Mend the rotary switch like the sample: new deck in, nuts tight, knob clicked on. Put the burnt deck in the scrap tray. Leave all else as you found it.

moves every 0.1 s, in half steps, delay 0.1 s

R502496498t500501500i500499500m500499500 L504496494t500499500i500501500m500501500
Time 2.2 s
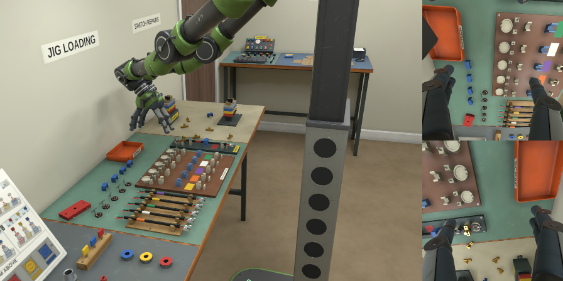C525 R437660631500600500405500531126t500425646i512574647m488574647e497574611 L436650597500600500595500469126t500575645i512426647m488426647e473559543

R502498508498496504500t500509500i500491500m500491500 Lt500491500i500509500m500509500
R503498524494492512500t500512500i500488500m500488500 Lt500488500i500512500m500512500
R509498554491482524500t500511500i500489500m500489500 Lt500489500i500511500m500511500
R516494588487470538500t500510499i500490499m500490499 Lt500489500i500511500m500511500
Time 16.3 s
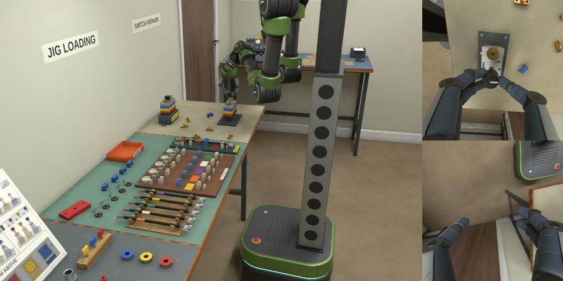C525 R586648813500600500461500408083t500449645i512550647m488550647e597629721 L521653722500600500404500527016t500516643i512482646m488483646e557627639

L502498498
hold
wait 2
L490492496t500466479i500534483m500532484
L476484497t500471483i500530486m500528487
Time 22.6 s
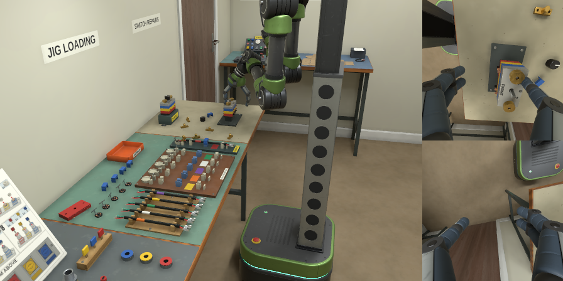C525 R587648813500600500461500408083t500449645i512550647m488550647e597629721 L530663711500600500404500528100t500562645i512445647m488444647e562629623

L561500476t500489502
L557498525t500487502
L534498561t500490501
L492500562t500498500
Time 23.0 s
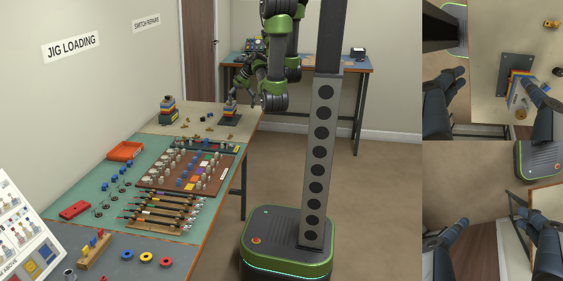C525 R587647813500600500461500408083t500449645i512550647m488550647e597629721 L537663705500600501404500527096t500557646i512445647m488444647e563629617

L457500545t500502500
L440500508
L443498475t500503500
L469500447
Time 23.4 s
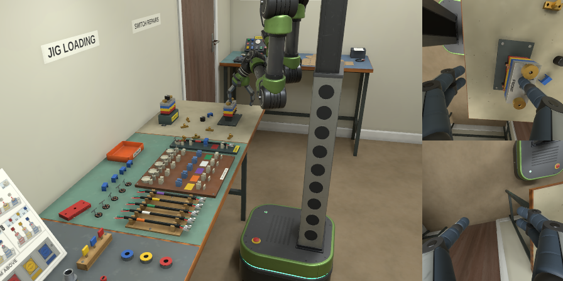C525 R587648814500600500461500408083t500449645i512550647m488550647e597629721 L534663714500600500404500528093t500554646i512445647m488444647e562629626

L498500430
L533500443
L557500470t500494501
L556500511t500493501
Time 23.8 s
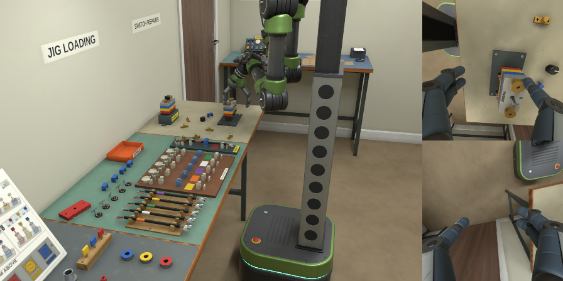C525 R586648813500600500461500408083t500449645i512550647m488550647e597629721 L530663706500600500404500528101t500563645i512445647m488444647e562629619

L541498545t500492501
L506498560t500494501
L472500559t500498500
L451500523
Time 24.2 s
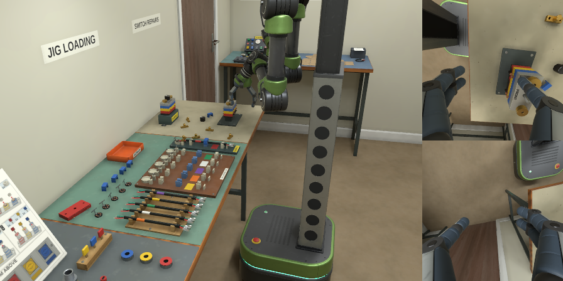C525 R587647813500600500461500408083t500449645i512550647m488550647e597629721 L537663709499600500403499526091t500552646i512445647m488444647e562629622

L446500487t500506499
L465500451t500510499
L492502428t500512499
L526502431t500507499
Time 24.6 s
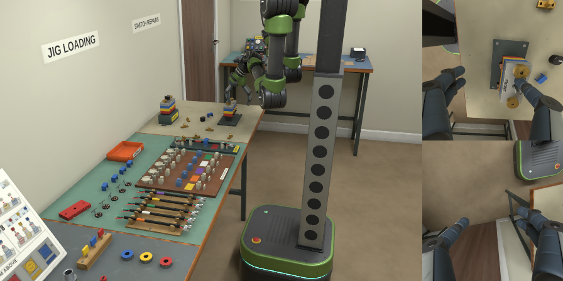C525 R587648814500600500460500408083t500449645i512550647m488550647e598629721 L530662713500600501404500529092t500553646i512445647m488444647e561629624

L555500461
L558498508t500494501
L541498543t500493502
L506498562t500493501
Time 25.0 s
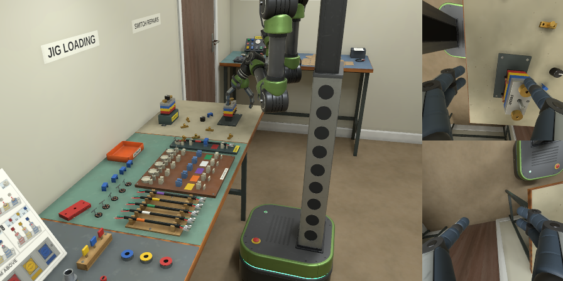C525 R586647812500600500461500408083t500449645i512550647m488550647e597629721 L535663704500600500404500527102t500563644i512445647m488444647e563629617

L476500565t500495501
L451502529
L444502491t500508500
L463502451t500511499
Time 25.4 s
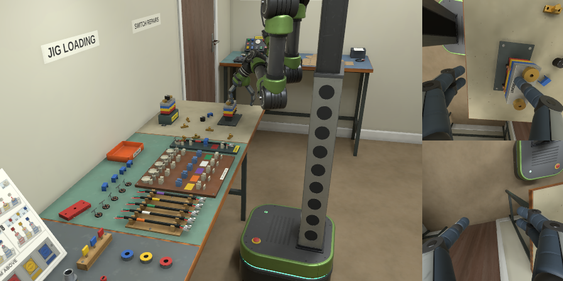C525 R587648813500600500461500408083t500449645i512550647m488550647e598629721 L534662713500600500404500527086t500547646i512445647m488444647e562629625

L492502430t500512499
L528502433t500505499
L555500465t500498500
L556500509t500495501
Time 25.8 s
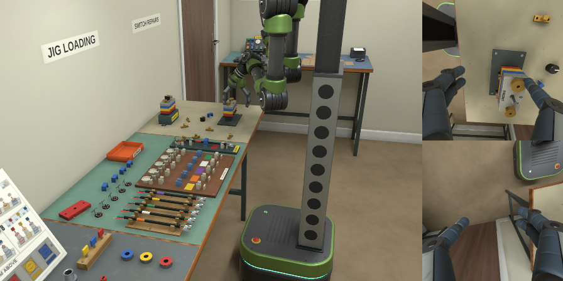C525 R586648813500600500461500408083t500449645i512550647m488550647e597629721 L530663706500600500404500528103t500564644i512445647m488444647e562629619

L541500545t500493501
L506498562t500493501
L476498567t500494501
L451502531
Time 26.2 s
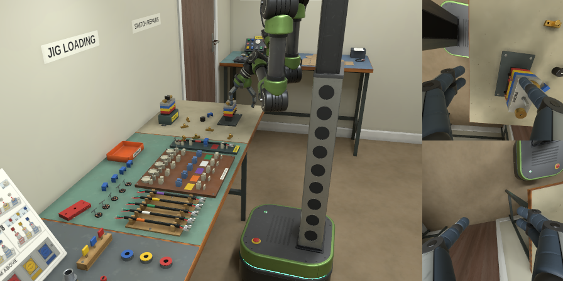C525 R587647812500600501461500408083t500449645i512550647m488550647e597629721 L537663708499600500403499525092t500553646i512444647m488444647e562629621

L444502491t500508500
L463502451t500511499
L492502428t500513499
L528502433t500506499
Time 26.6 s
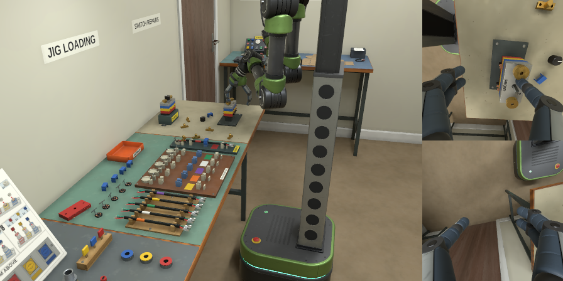C525 R587648814500600500460500408083t500449645i512550647m488550647e598629721 L530662713500600501404500529094t500556646i512444647m488444647e562629624

L555500465t500499501
L556498511t500497501
L539500547t500495501
L502500560t500496500
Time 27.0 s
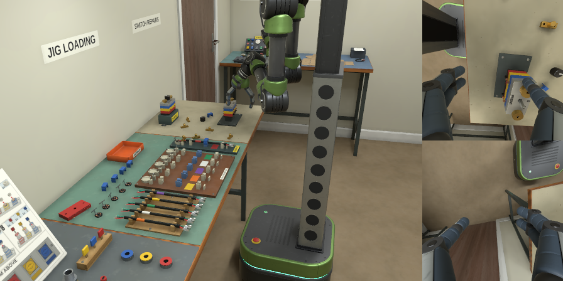C525 R586647812500600500461500408083t500449645i512550647m488550647e597629721 L535663704500600500404500527100t500561645i512444647m488444647e563629617

L469500557
L449500521
L444500483t500507499
L467500449t500506499
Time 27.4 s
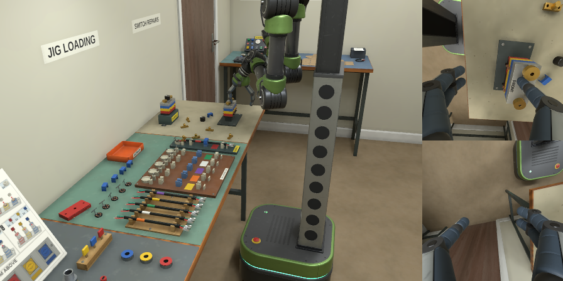C525 R587648814500600500461500408083t500449645i512550647m488550647e597629721 L534663714500600500404500528092t500553646i512444647m488444647e562629625

L498500432
L535498447
L557498474t500496501
L554500515t500495501
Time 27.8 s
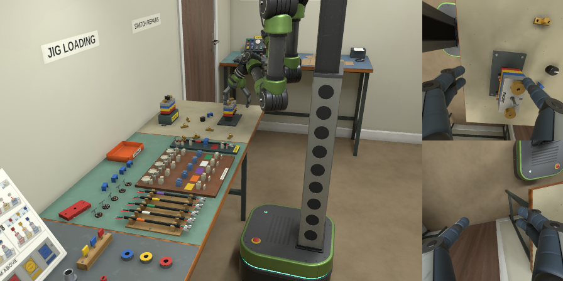C525 R586648813500600500461500408083t500449645i512550647m488550647e597629721 L530663706500600500404500527100t500562644i512444647m488444647e562629619

L537500545t500495501
L502500558
L469500551
L448498519t500503500
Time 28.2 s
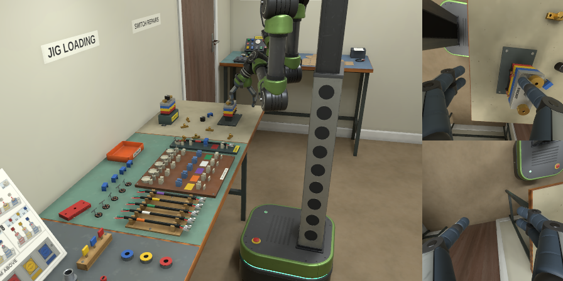C525 R587648813500600500461500408083t500449645i512550647m488550647e597629721 L537663710500600500404500527092t500553646i512444647m488444647e562629622

L446500483t500506500
L467500449t500506500
L498502432t500503500
L535498445t500499500
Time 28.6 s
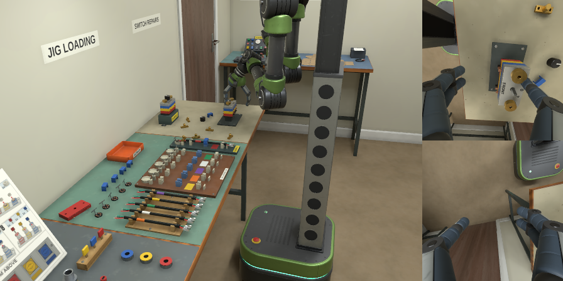C525 R586648814500600500461500408083t500449645i512550647m488550647e597629721 L529663711500600500404500528099t500560645i512445647m488444647e562629624

L557498472t500496500
L554498513t500495500
L537500545t500495500
L502500558
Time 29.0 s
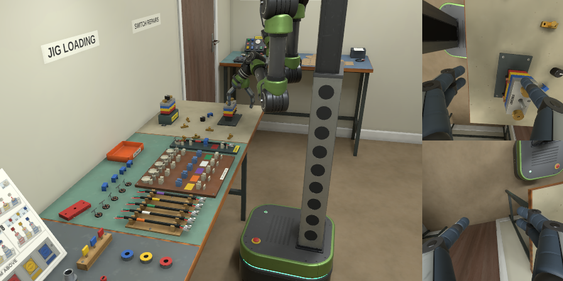C525 R587647813500600500461500408083t500449645i512550647m488550647e597629721 L535663705500600500404500527096t500557645i512444647m488444647e563629617

L467500551
L433498524t500503500
L416500494t500506500
L429500480t500507500
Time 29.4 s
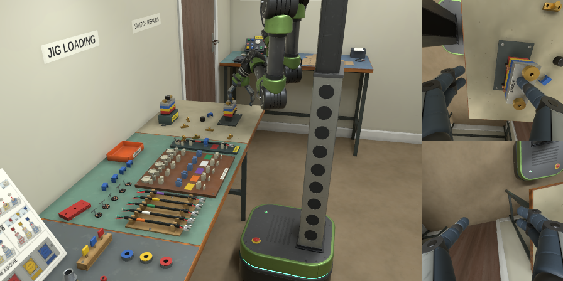C525 R587648814500600500461500408083t500449645i512550647m488550647e597629721 L533663714500600500404500528090t500552646i512444647m488444647e562629626

hold
Lt500501500
Lt500499500
hold
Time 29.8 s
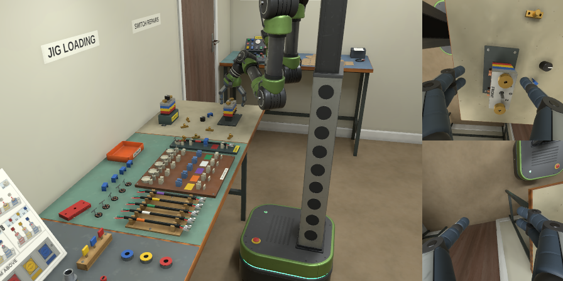C525 R586648813500600500461500408083t500449645i512550647m488550647e597629721 L524663711500600500404500527097t500558646i512444647m488444647e561629625

hold
hold
L494498498t500496500i500504500m500503500
L486498500m500504500
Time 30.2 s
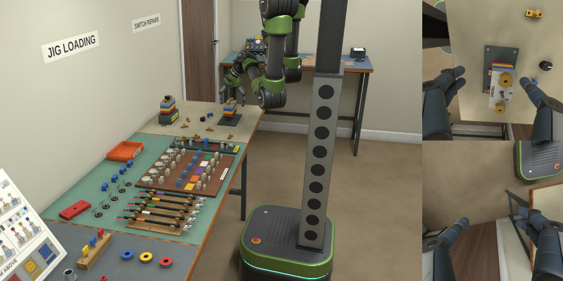C525 R587648813500600500461500408083t500449645i512550647m488550647e597629721 L524663712500600500404500527096t500557646i512444647m488444647e561629625

L478496505t500496500i500504500
L476496507t500496500i500505500m500504500
L476496507t500495500i500505500m500504500
L478496505i500505500m500504500
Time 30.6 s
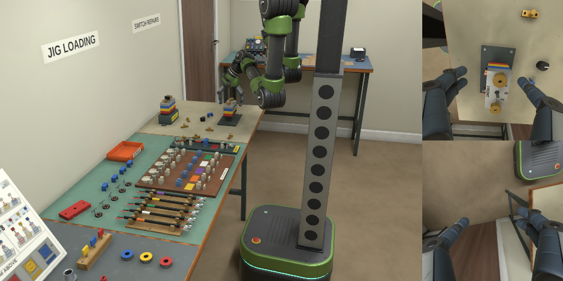C525 R587648813500600500461500408083t500449645i512550647m488550647e597629721 L521663712500600500404500527087t500553646i512449647m488448647e560629627

L484496502t500495500i500505500m500504500
Lt500495500i500505500m500504500
L498498498t500495500i500505500m500504500
Lt500495500i500505500m500505500
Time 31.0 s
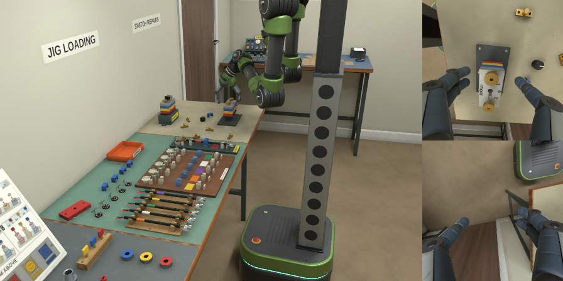C525 R587648813500600500461500408083t500449645i512550647m488550647e597629721 L518662713500600500404500527077t500547646i512454647m488453647e560629629

Lt500495500i500505500m500505500
Lt500495500i500505500m500505500
Lt500495500i500505500m500505500
Lt500495500i500505500m500505500
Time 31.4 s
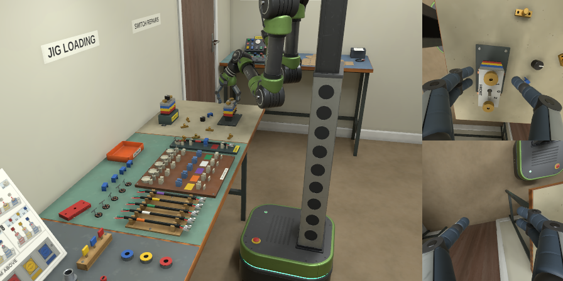C525 R587648813500600500461500408083t500449645i512550647m488550647e597629721 L518662713500600500404500527066t500542646i512460647m488458647e560629629

Lt500495500i500505500m500505500
Lt500495500i500505500m500505500
Lt500495500i500505500m500505500
Lt500495500i500505500m500505500
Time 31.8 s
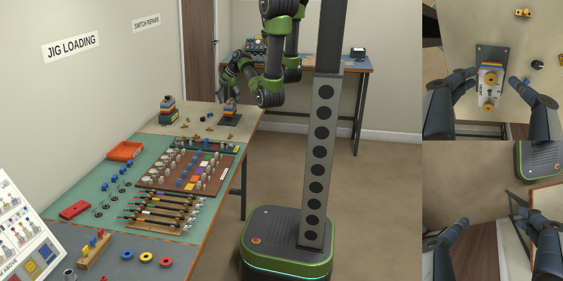C525 R587648813500600500461500408083t500449645i512550647m488550647e597629721 L518662713500600500404500527055t500536646i512465647m488463647e560629629

Lt500495500i500505500m500505500
Lt500495500i500505500m500505500
Lt500495500i500505500m500505500
Lt500494500i500505500m500506500
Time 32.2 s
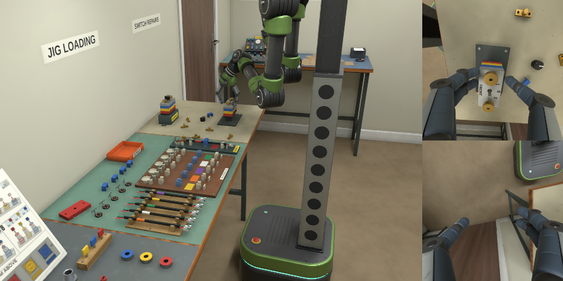C525 R587648813500600500461500408083t500449645i512550647m488550647e597629721 L518662713500600500404500527044t500531646i512471647m488468647e560629629

Lt500494500i500505500m500506500
Lt500494500i500505500m500506500
Lt500494500i500505500m500506500
Lt500494500i500505500m500506500
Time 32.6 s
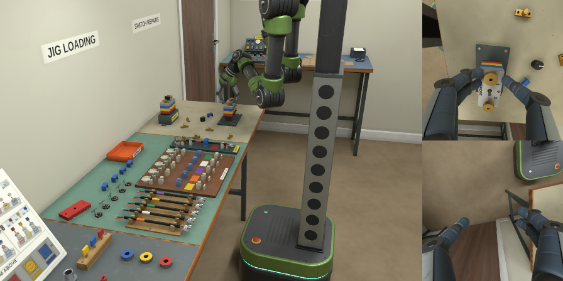C525 R587648813500600500461500408083t500449645i512550647m488550647e597629721 L518662713500600500404500527031t500524646i512476647m488475647e560629629

Lt500494500i500505500m500506500
Lt500494500i500505500m500506500
Lt500494500i500505500m500506500
Lt500499500i500501500m500503500
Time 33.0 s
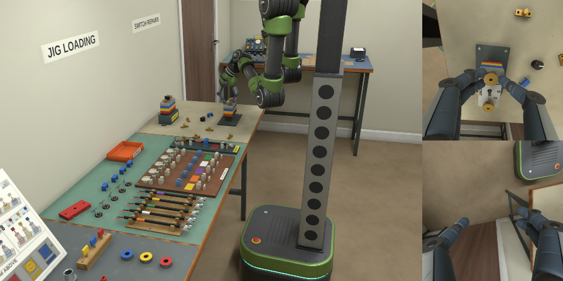C525 R587648813500600500461500408083t500449645i512550647m488550647e597629721 L518662713500600500404500527019t500517646i512481647m488481647e560629629

Lt500496498i500503498m500503498
Lt500493497i500505498m500505498
Lt500490496i500507497m500507497
hold
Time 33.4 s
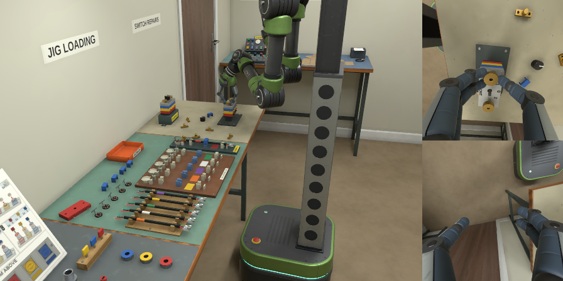C525 R587648813500600500461500408083t500449645i512550647m488550647e597629721 L518662713500600500404500527017t500516646i512482647m488482647e559629629

Li500507498
hold
L502490498
L502478498
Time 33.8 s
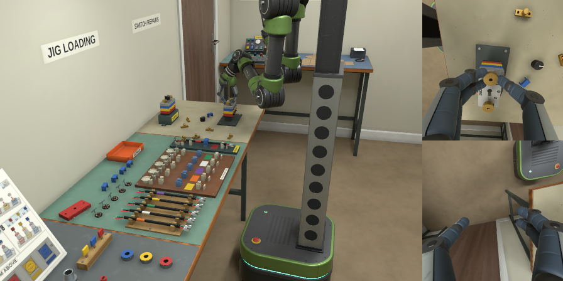C525 R587648813500600500461500408083t500449645i512550647m488550647e597629721 L518662713500600500404500527016t500516645i512482646m488483647e560629629

L500458492
L498438482
L491436462
L482454436
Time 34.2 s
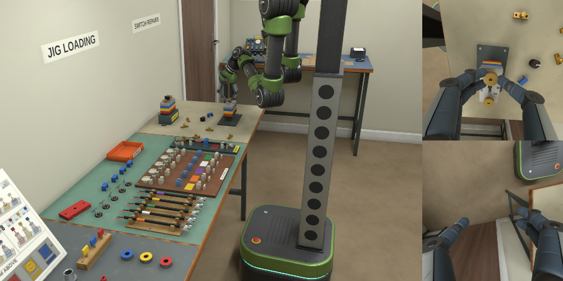C525 R587648813500600500461500408083t500449645i512550647m488550647e597629721 L518657713500600500404500527016t500515645i512482647m488483647e559629629

L478490423
L480528423
L482566430
L482598434
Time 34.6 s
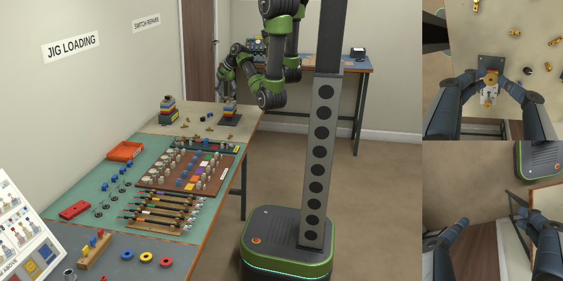C525 R587648813500600500461500408083t500449645i512550647m488550647e597629721 L515653702500600500404500527016t500515645i512482647m488483647e561629623

L482622438
L484634440
L489626452
L493606468
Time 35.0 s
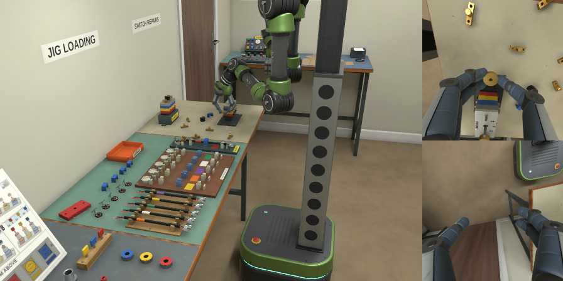C525 R587648813500600500461500408083t500449645i512550647m488550647e597629721 L512671693500600500404500527016t500515645i512482647m488483647e566629612

L498576482
L500550492
L500528496
hold
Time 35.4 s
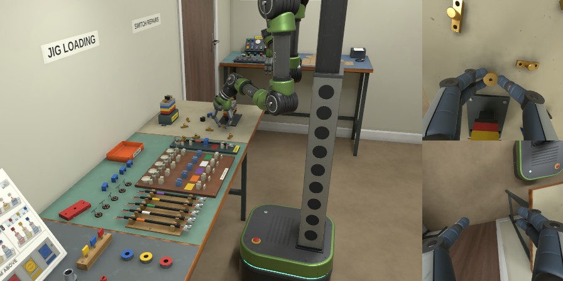C525 R587648813500600500461500408083t500449645i512550647m488550647e597629721 L511685689500600500404500527016t500515645i512482647m488483647e568629608

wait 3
L502498500
Lt500494498i500506498m500505498
L502500500t500498499i500502499m500502499
Lt500501500i500499500m500499500
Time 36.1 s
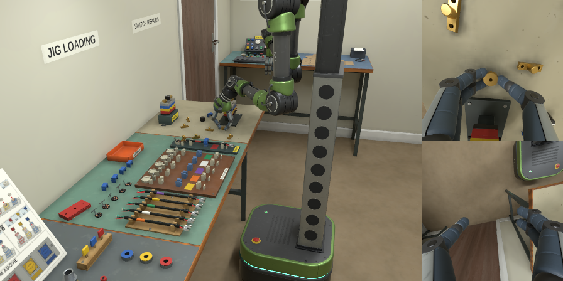C525 R587648813500600500461500408083t500449645i512550647m488550647e597629721 L511687689500600500404500527016t500516645i512482647m488483647e568629608

Lt500502500i500498500m500498500
Lt500503500i500496500m500497500
Lt500504500i500495500m500496500
L502494498t500513500i500488500m500488500
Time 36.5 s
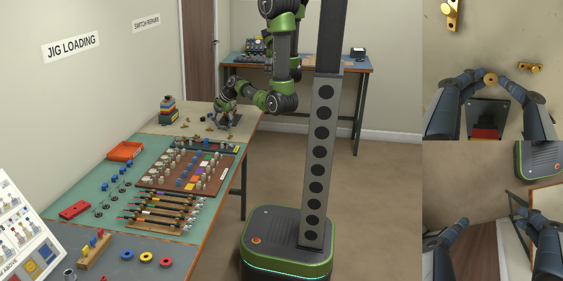C525 R587648813500600500461500408083t500449645i512550647m488550647e597629721 L511687689500600500404500527020t500518645i512480647m488480647e568629608

L502480498t500520500i500482500m500481500
L502462500t500526500i500476500m500475500
L506432508t500528500i500473500m500473500
L513406520t500521500
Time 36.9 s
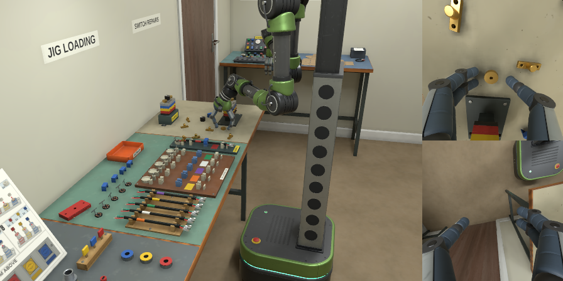C525 R587648813500600500461500408083t500449645i512550647m488550647e597629721 L511685689500600500404500527055t500536646i512464647m488464647e568629608

L521388539
L531380553
L536382563
L538390565
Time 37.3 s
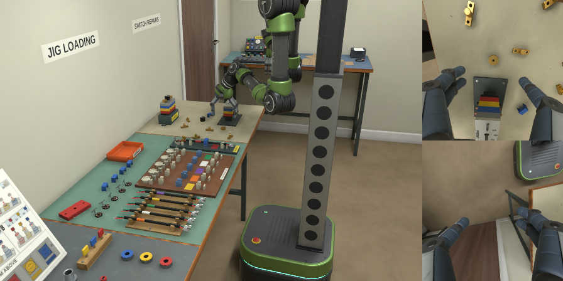C525 R587648813500600500461500408083t500449645i512550647m488550647e597629721 L513669694500600500404500527094t500556646i512445647m488445647e566629612

L536414561
L533440555
L540466567
L548484585
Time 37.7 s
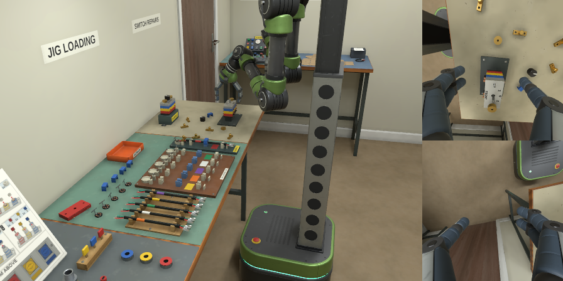C525 R587648813500600500461500408083t500449645i512550647m488550647e597629721 L519654704500600500404500527095t500557646i512444647m488445647e561629623

L559496604
L563504614
L561518608
L552534591
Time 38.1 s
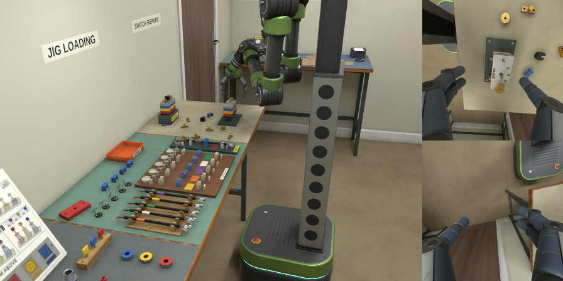C525 R587648813500600500461500408083t500449645i512550647m488550647e597629721 L527653719500600500404500527095t500557646i512444647m488445647e559628635

L536546559
L519550530
L506542508
L502530500
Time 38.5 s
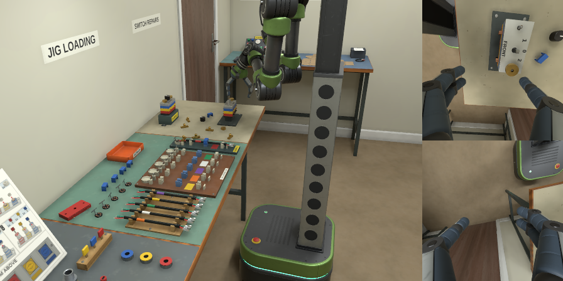C525 R587648813500600500461500408083t500449645i512550647m488550647e597629721 L534659732500600499404500527095t500557646i512444647m488445647e560626644

L502516498
hold
L502502498
hold
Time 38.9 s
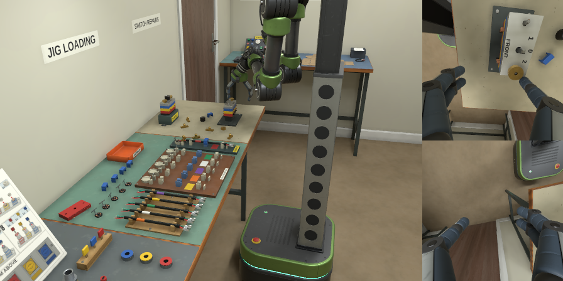C525 R587648813500600500461500408083t500449645i512550647m488550647e597629721 L534663732500600500404500527095t500557646i512444647m488445647e560626643

hold
hold
hold
L504498482
L507498464
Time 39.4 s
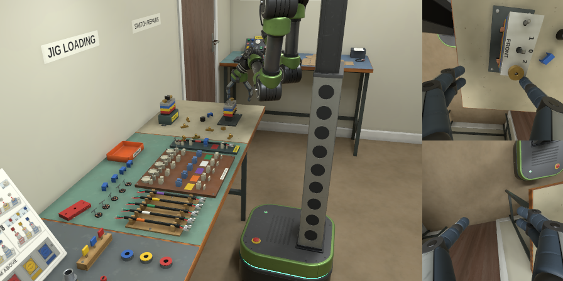C525 R587648813500600500461500408083t500449645i512550647m488550647e597629721 L534663732500600500404500527095t500557646i512444647m488445647e560626643

L516500442
L528500433
L547500447t500494501
L561498478t500489502
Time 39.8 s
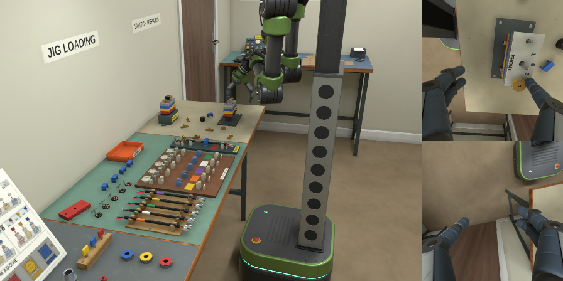C525 R586648813500600500461500408083t500449645i512550647m488550647e597629721 L536663724500600500404500527105t500566644i512444647m488445647e561628637

L555498525t500487502
L534498561t500491501
L492500562t500499500
L457498543t500502500
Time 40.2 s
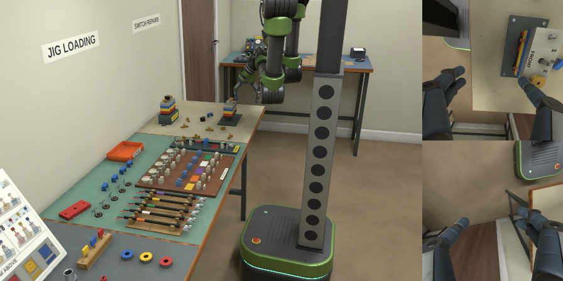C525 R587648813500600500461500408083t500449645i512550647m488550647e597629721 L544663727500600500404500527092t500554646i512444647m488445647e562628637

L440498506
L443498475t500502500
L469498447
L496500430t500503499
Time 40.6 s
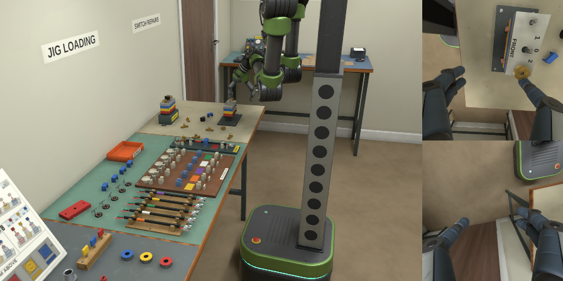C525 R587648814500600500461500408083t500449645i512550647m488550647e598629721 L535663731500600500404500529096t500558646i512444647m488445647e560627642

L533500443t500498500
L555500471t500494501
L556500511t500493501
L541498543t500492501
